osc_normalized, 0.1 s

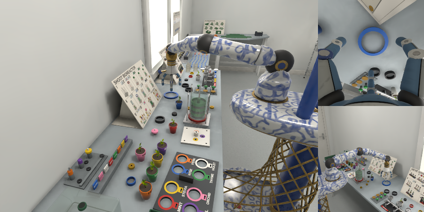R 653 -150 85, -1 1 -100, 39 -92 -2, 125, tips 0 -71 147, 61 36 147, -61 35 147. Base. Camera 164 996 602, 40 -78 -48, -89 -45 -2

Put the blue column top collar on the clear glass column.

[0.001, -0.001, -0.039, 0.000, 0.000, 0.000, -0.78, 0.000, 0.000, 0.000, 0.000, 0.000, 0.000, 0.000, 0.000, 0.000, 0.000, 0.000, 0.000]
